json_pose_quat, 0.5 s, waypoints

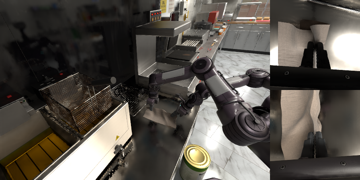R 467 285 38, 32 47 -82, 76 -64 -7, 3. L 574 411 34, 5 6 -100, 76 -65 0, 6. Camera -156 626 720, 83 -11 -55, -18 -98 -7
{"right": {"position": [0.467, 0.285, 0.038], "rotation": [0.156, -0.869, -0.392, -0.257], "gripper": 0.003}, "left": {"position": [0.574, 0.411, 0.034], "rotation": [0.016, -0.906, -0.421, -0.033], "gripper": 0.006}}

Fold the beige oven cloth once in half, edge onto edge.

{"right": {"gripper": 0.005}, "left": {"position": [0.574, 0.411, 0.033], "rotation": [0.016, -0.907, -0.421, -0.034], "gripper": 0.013}}
